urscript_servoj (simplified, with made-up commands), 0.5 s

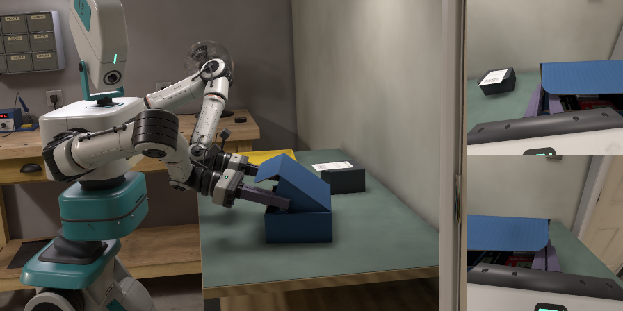R joints 110 32 -128 133 13 -91 128, 545 -151 100, 96 -6 -28, -8 -99 -8, 2. L joints 115 10 -129 125 27 -91 139, 545 62 101, 96 3 -27, 5 -100 8, 14. Torso joints 275. Base. Camera 625 -1552 548, -14 96 -23, 99 12 -7
right: servoj([1.9126, 0.5589, -2.2392, 2.3234, 0.2213, -1.5798, 2.2273])
right: rq_move(251)
left: servoj([2.0129, 0.1678, -2.2538, 2.1756, 0.4677, -1.5915, 2.4270])
left: rq_move(227)
set_torso([0.275])
set_base([0.000, 0.000, 0.0000])

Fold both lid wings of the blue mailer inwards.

right: servoj([1.9078, 0.5546, -2.2404, 2.3188, 0.2200, -1.5805, 2.2293])
right: rq_move(247)
left: servoj([2.0748, 0.2308, -2.2525, 2.3731, 0.4905, -1.6854, 2.4693])
set_base([0.000, 0.000, 0.0005])
